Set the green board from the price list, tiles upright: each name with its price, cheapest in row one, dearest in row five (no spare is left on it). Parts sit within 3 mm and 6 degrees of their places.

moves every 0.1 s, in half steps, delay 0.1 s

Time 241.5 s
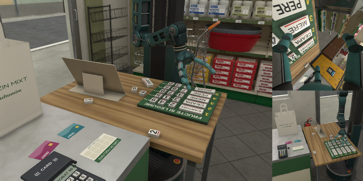C525 R564595479537566434505428431148t500416653i572542653m427542652e504564552

R508476546539560451500
R508476543544558452500
R507476541548556454500
R506476540551554457500
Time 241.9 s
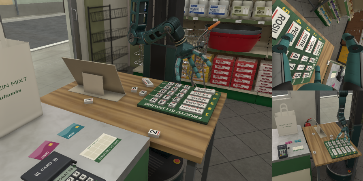C525 R565590488533572439450459424148t500417653i572542653m428542652e499563558

R505480535546546465500
R505484528539536473500
R504490519529524482500
R502494510518514490500
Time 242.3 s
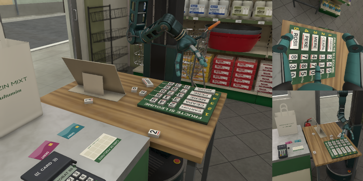C525 R567586496535581453422497437148t500417653i572542653m428542652e497563562

R501498504508506494500
hold
R498500501502500499500
hold
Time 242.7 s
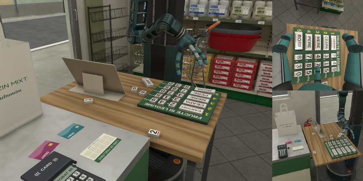C525 R567586497536583457420504441148t500417653i572542653m428542652e497563562

hold
hold
R503502498501500502500t500505500i496497500m505497501
R508506497504500502500t500511500i491495500m510494501
R513514498508500504500t500511500i490494500m510494500
